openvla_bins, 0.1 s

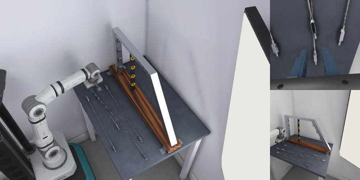R -267 -3 1647, -10 49 87, -82 45 -35, 26. Base. Camera 1322, -1 -64 -77

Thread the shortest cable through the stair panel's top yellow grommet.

133 137 128 122 130 120 59 128 128 128
